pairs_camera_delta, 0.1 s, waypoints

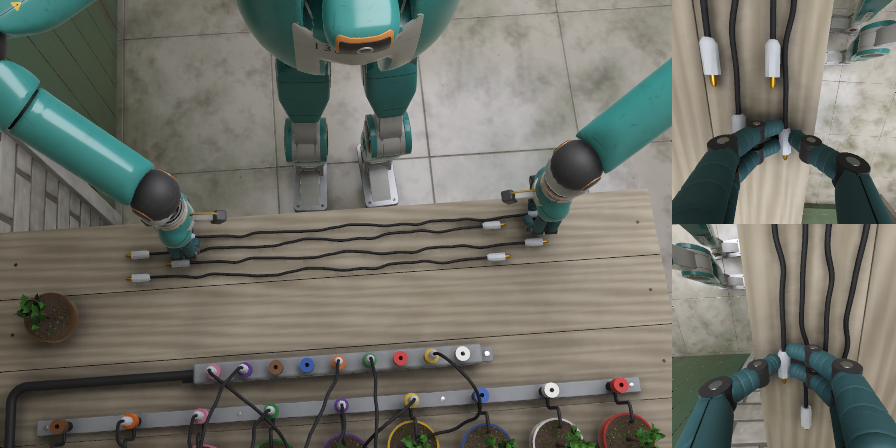R -253 21 1242, 0 26 97, 7 96 -26, 5, tips 0 -12 144, 12 10 146, -12 11 146. L 343 -19 1253, 1 27 96, -7 -96 27, 5, tips 0 13 144, 12 -8 146, -12 -10 146. Base. Camera 1221, 0 -27 -96

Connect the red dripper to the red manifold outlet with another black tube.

R: position x=+2 y=-11 z=-38 rotation rx=-0.6 ry=-0.3 rz=+0.6 grip=-5 thumb thumb_x=+0 thumb_y=+26 thumb_z=-15 index index_x=+0 index_y=-22 index_z=-12 middle middle_x=+0 middle_y=-22 middle_z=-12 | L: position x=-1 y=-10 z=-39 rotation rx=-0.1 ry=+0.0 rz=+0.0 grip=-5 thumb thumb_x=+0 thumb_y=-27 thumb_z=-15 index index_x=+0 index_y=+22 index_z=-11 middle middle_x=+0 middle_y=+23 middle_z=-12 | base forward=+0 left=+0 turn_left=+0.0
